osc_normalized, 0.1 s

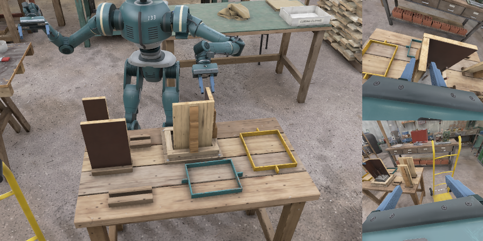R 372 -470 429, 84 45 -28, 50 -86 10, 110. L 552 390 290, 79 20 -58, 25 -97 0, 36. Base. Camera 1740 432 1063, -78 -11 -62, -13 99 -1

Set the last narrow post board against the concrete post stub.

[0.000, 0.000, 0.000, 0.000, 0.000, 0.000, -1.00, 0.000, 0.000, 0.000, 0.000, 0.000, 0.000, 0.28, 0.000, 0.000, 0.000]
